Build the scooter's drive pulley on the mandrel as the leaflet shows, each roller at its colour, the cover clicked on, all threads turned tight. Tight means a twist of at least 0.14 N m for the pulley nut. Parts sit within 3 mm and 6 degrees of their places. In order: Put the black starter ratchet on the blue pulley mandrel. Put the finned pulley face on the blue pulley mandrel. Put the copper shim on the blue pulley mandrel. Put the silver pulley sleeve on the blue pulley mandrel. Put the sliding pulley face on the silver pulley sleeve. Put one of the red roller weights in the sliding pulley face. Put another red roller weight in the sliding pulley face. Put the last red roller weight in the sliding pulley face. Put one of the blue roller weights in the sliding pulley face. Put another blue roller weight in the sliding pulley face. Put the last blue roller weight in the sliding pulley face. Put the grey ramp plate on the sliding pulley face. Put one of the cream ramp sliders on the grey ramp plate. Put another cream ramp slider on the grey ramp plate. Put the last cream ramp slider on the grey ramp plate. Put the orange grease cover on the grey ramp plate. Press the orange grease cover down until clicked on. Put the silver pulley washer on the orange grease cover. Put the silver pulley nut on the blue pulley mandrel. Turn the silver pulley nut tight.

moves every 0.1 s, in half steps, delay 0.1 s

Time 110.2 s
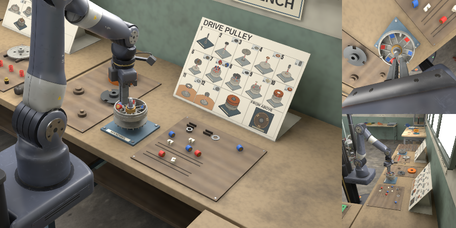C533 R470725609500600500539500408007e429612558

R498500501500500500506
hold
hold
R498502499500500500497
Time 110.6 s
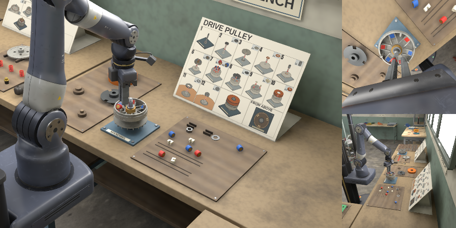C533 R470725609500600500539500408013e429612558

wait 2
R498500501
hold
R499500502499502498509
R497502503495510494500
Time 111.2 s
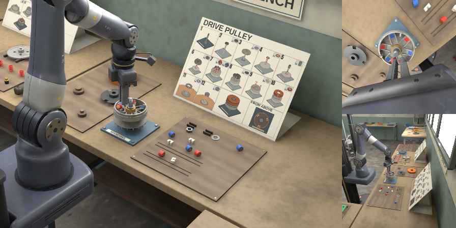C533 R470725609500600500539500408010e429612558

R496502505492522491500
R496504505487536486500
R496504505480548482500
R493504508475558480500
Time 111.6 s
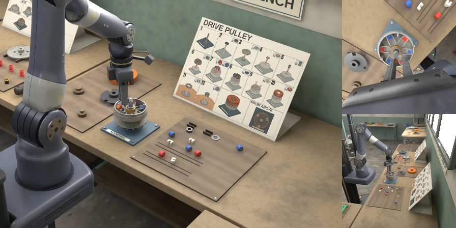C533 R469725610507599491519490402019e430613562

R493504508472562481500
R496504507471562485500
R496504505472556490500
R494504505477544493500
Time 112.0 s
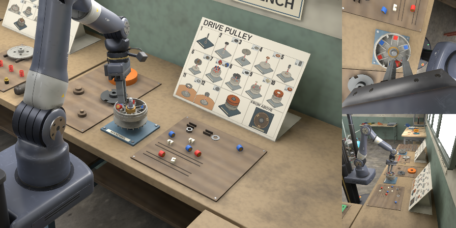C533 R468726611509594467473470408019e434618575

R494502505485532496500
R495502503488522499500
R498502501492516500500
R498502501
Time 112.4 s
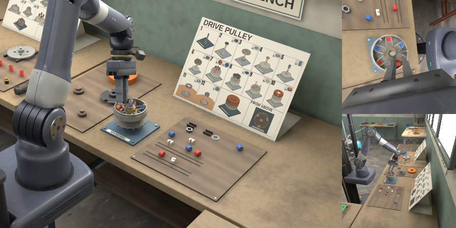C533 R468727612502589454453460421019e437621581

hold
hold
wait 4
R499502502
R499506504
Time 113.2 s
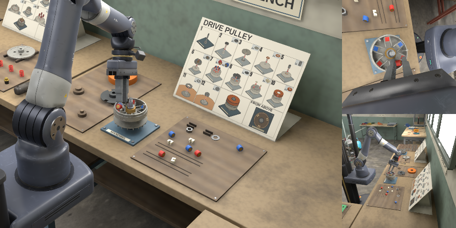C533 R468727612501589454452460422019e437621582

R497510503
R496510505
R497510503
R498512499
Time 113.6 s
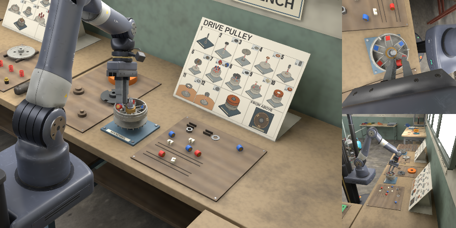C533 R468728613501589454452460422019e438622583

R499512498
R499510496
hold
hold
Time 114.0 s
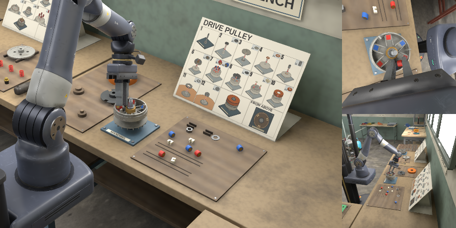C533 R468731612501589454452460422019e438622584

hold
R498502501
R496502499
R496504499
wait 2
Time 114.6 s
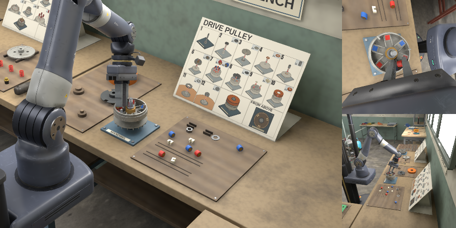C533 R468731612501589454452460422019e438623584

hold
R498500501
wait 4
R498500501500500500491
hold
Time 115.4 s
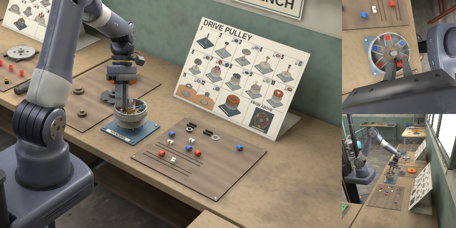C533 R468731612501589454452460422019e438623584

hold
R498502499500500500494
hold
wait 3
R500494500
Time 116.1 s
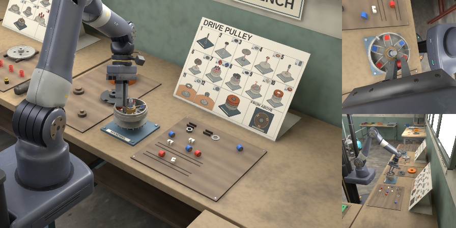C533 R468731612501589454452460422013e438622584

R500486500501496498500
R500486500504486495500
R498490499508474494500
R498494499512468493500
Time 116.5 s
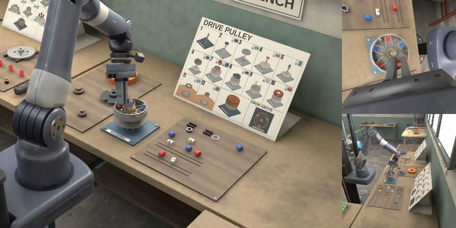C533 R468728612508590457459464417013e435620580

R500494500512466493500
R500496500512466493500
R499496498512466495500
R501498498514468496500
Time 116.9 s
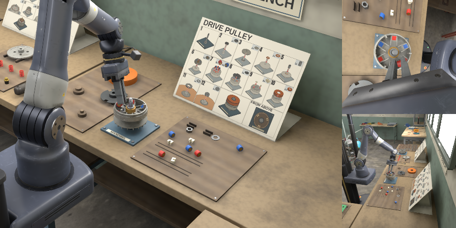C533 R468727612521592468478473407013e431617575

R501500498513468498500
R501500498513466498500
R503498497515464498500
R503500497519458499500
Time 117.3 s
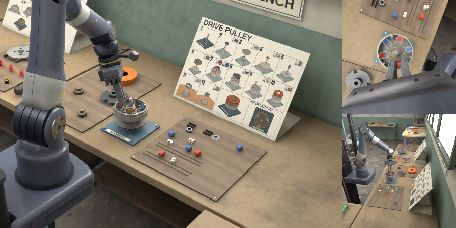C533 R469727611530595486505484401013e427613564

R501500496521454500500
R501500496518456501500
R501502496514464502500
R503502497510476503500
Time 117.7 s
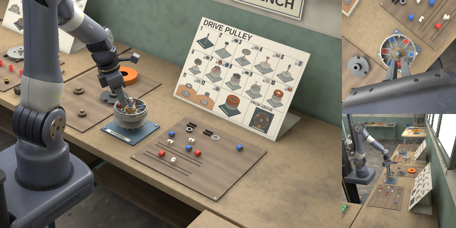C533 R470727610530595509536498407013e423611553

R503500497506488502500
R501500498502496501500
R498500499500498500500
hold
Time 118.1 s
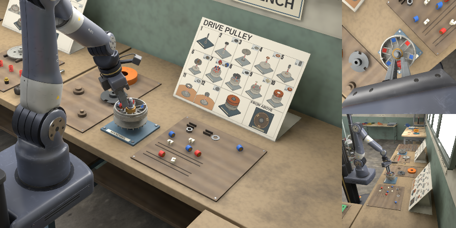C533 R470727609528595513542500409013e423611552

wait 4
R499502502
R499506502
R499508502
R498510501
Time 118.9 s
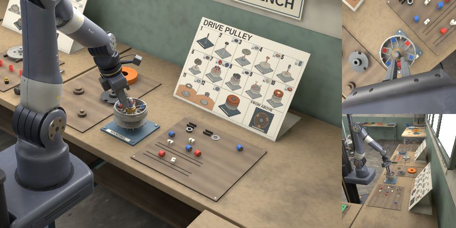C533 R471727609528595513542500409013e423611552

R498512501
R498512501
R498510499
hold
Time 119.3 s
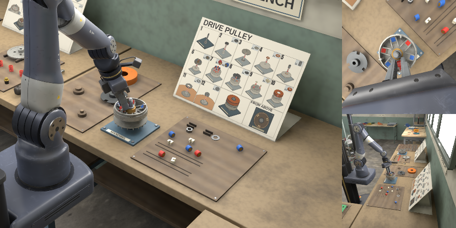C533 R471730609528595513542500409013e424611554

R498502501
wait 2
R498502499500500500510
R498502499500500500505
R498500501
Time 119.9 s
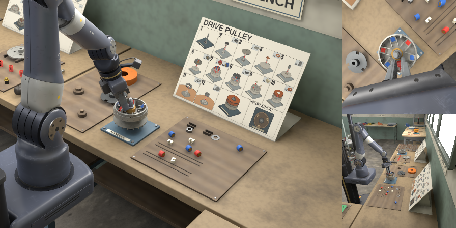C533 R471730609528595513542500409020e425611554

hold
hold
hold
R499494502
R499484502
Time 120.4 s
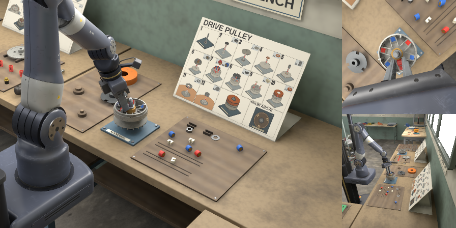C533 R470730609528595513542500409018e424611554

R498466499
R501452498498498499507
R510454488498494501500
R520466475496490505500
